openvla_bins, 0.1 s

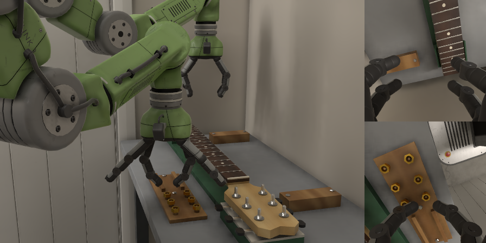R -30 116 822, 0 97 24, -100 -2 9, 126, tips 18 -103 128, 18 104 128, -18 18 147, -18 -18 147. L 62 -82 1178, 0 97 24, -100 -1 3, 66, tips 19 41 146, 18 -41 146, -18 -41 146, -18 41 146. Base. Camera 1222, 0 -97 -24

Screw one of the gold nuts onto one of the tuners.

128 129 128 128 128 128 255 128 128 128 128 128 128 128 128 128 128 128 128 128 128 128 128 128 128 134 128 128 128 128 128 128 128 128 128 128 128 128 128 128 128
